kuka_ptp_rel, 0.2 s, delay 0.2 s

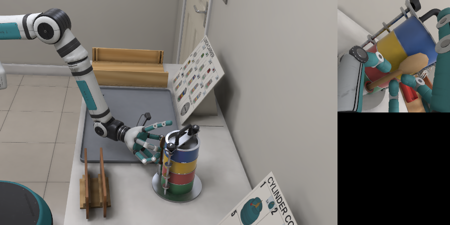R joints 42 68 89 18 -67 83, 585 -576 116, 52 -85 -2, -85 -52 0, 25, tips 0 -21 132, 100 -33 139, 12 17 132, -12 17 132, -99 -32 140. Torso joints 697. Base. Camera -36 -1538 997, 46 71 -53, 86 -49 9

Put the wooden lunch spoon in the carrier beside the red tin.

PTP_REL {A1 -0.61, A2 -2.80, A3 5.04, A4 0.39, A5 -2.21, A6 0.53}
GRIP(59.9)
SET_thumb({thumb_x 0.0, thumb_y -7.1, thumb_z 7.9})
SET_index({index_x 1.6, index_y -1.1, index_z -0.6})
SET_middle({middle_x 4.1, middle_y 5.5, middle_z 8.8})
SET_ring({ring_x -4.1, ring_y 4.9, ring_z 8.7})
SET_little({little_x -3.4, little_y -0.7, little_z -4.1})
